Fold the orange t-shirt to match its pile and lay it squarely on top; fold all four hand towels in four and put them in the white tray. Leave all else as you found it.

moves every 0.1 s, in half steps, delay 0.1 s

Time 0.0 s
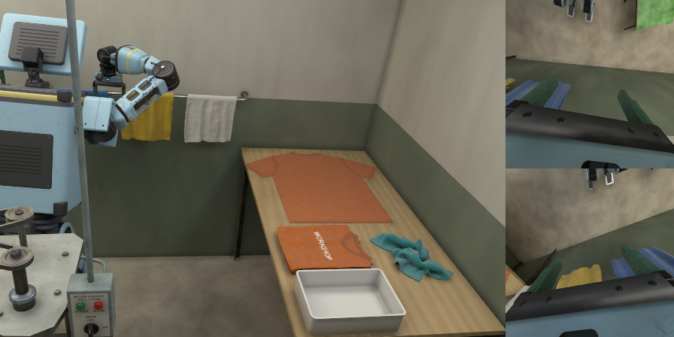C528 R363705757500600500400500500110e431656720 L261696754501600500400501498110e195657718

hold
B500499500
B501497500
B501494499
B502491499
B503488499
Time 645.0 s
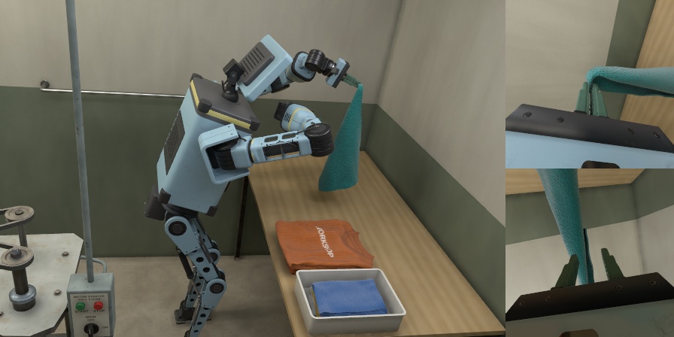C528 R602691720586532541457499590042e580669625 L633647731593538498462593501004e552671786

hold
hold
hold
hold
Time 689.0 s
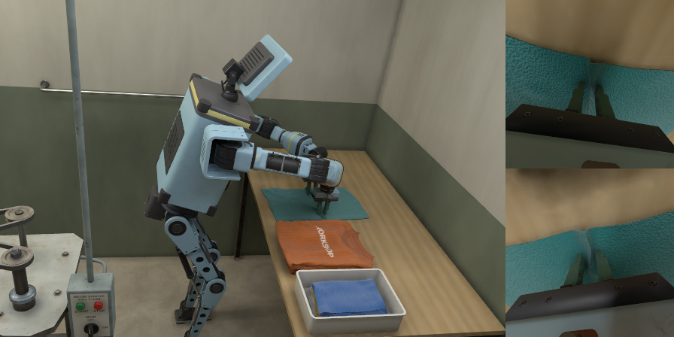C528 R616796700500600500402500481022e585706638 L607796745500600500598500519021e546733789

hold
hold
R499510499
R499510499501498501494 L499508501499500501494
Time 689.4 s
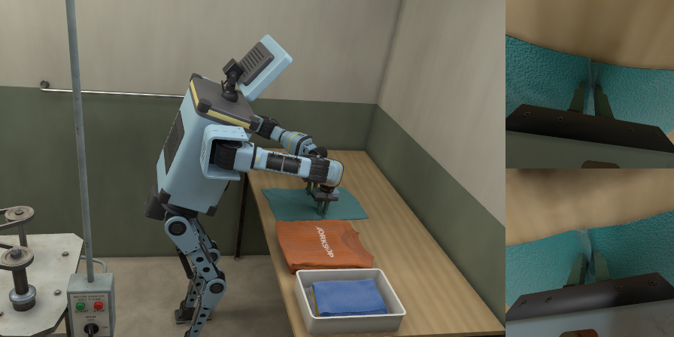C528 R616796700500600500402500481017e585706639 L607796745500600500598500519017e546733789

hold
L500510503
hold
R499510499499500501496 L499508501500500500496
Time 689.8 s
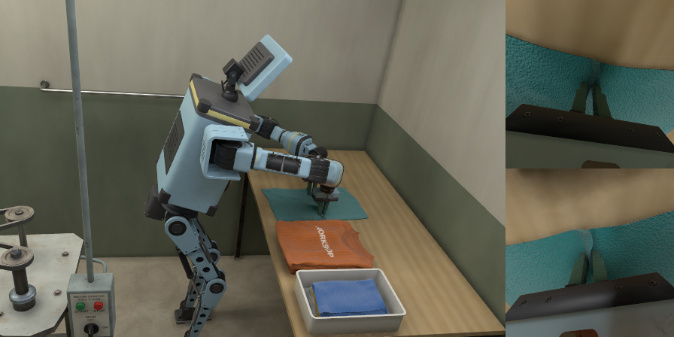C528 R616796700499600501402500480012e585707638 L607796745500600500598500519012e546734789

hold
L499510501
hold
hold
hold
hold
hold
hold
hold
R501508499
hold
R500510500
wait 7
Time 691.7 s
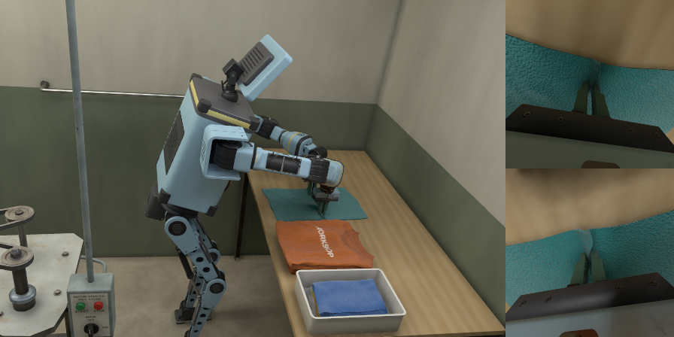C528 R616796700499600500402499480008e585707639 L607796745500600500598500519009e545734789

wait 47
R499506499 L499508501
R500504497 L499506501
R501500499 L499502501
R501496499 L499498501
R500492500 L499492501
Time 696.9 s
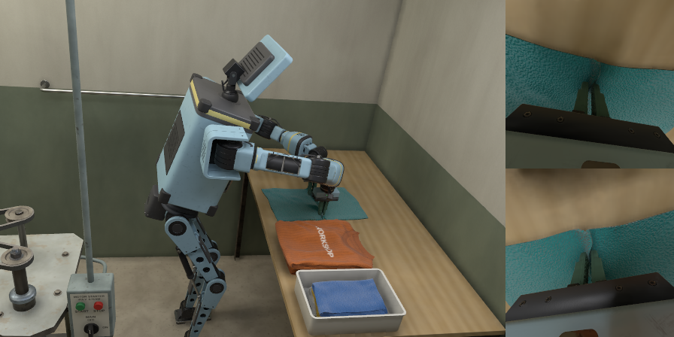C528 R616795700499600500402499480007e585706638 L607796745500600500598500519007e546734790

R500488500500500500495 L500488500500500500495
R500484500 L500484500
R499482499 L500484500
L500488500
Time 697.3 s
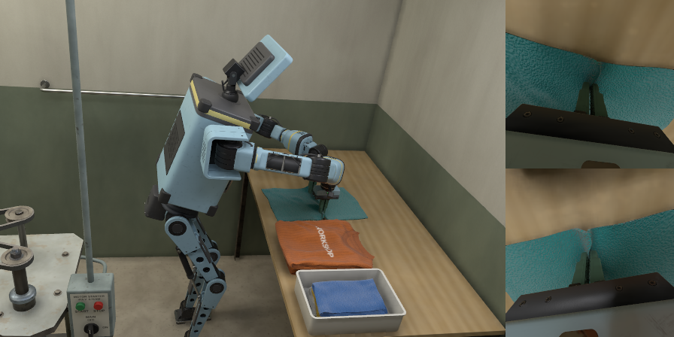C528 R616792699499600500402499480004e585704637 L607792745500600500598500519005e546732790

R500498500
hold
L500502500
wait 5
R500502500
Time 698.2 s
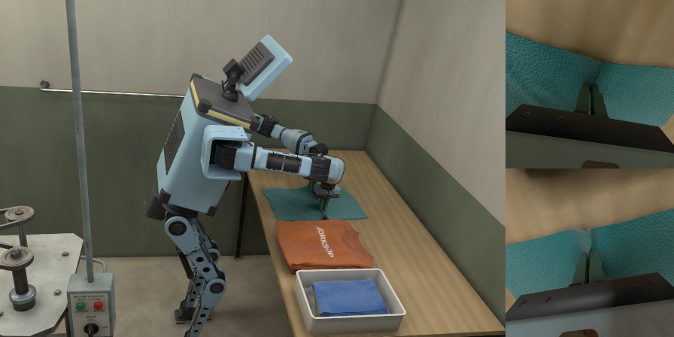C528 R616791699499600500402499480004e585704637 L607792745500600500598500519005e546732791

hold
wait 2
R500488500500500497500 L500488500501500499500
R500474500500500494500 L500474500501500496500
R500460500501500493500 L501458501501500493500
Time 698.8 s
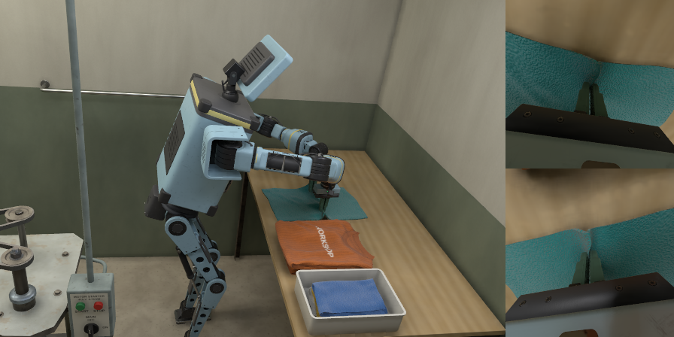C528 R616789700501600500402501480004e585702636 L607789745501600500598499519005e546731791

R500452500503500491500 L499452501503500491500
R501444499503500489500e501454482 L501442501503500489500
R503438500503500486500 L501438501503500486500
R504436501504500484500 L503436503503500486500
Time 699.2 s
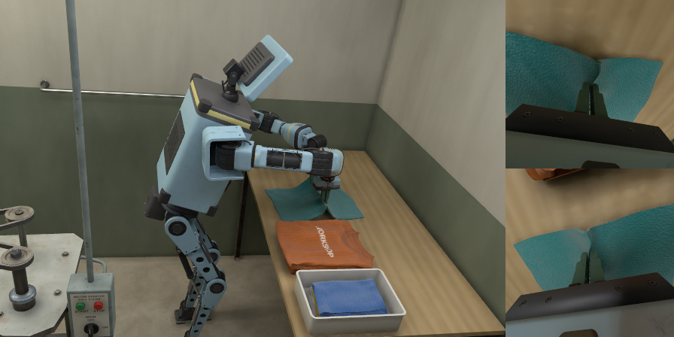C528 R616777700509600502402510480004e585693632 L607777745510599502598490519004e546727796

R506436500504500482500 L506436503503500483500
R507440501504500479500 L506440500504500479500
R507442501505500477500e493454485 L506442503505500477500
R509444503505500477500 L507444501504500476500e499474518
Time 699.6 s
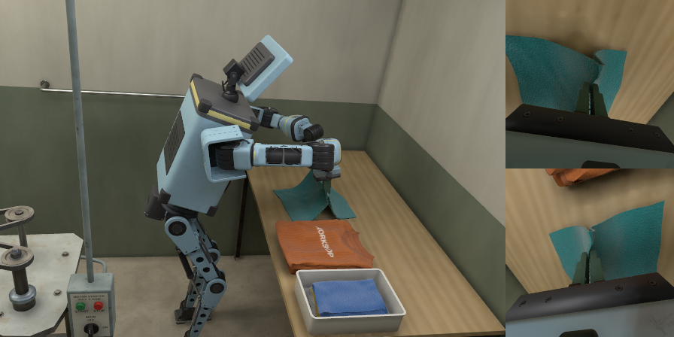C528 R618763700524597505405525481004e584684628 L609764745525597505595475518004e546723800

R510446501504500476500 L509444503504500476500
R510448501504500476500 L509446503504500476500
R510450504507500476500 L510448501504500476500
R511448503507500476500 L511450503505500474500
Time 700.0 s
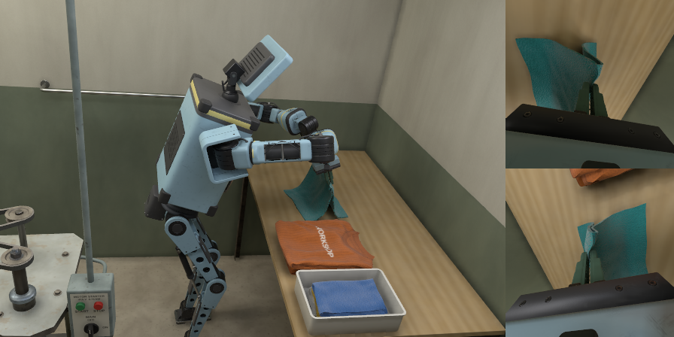C528 R620752701541591509411542482004e582676625 L610752746542591508589458517004e545718803

R514450503505500474500 L513450504505500474500
R520450505505500474500e491474497 L518450504507500476500
R526452508504500476500e492472500 L526450505504500476500
R534454511505500477500 L535452506504500476500
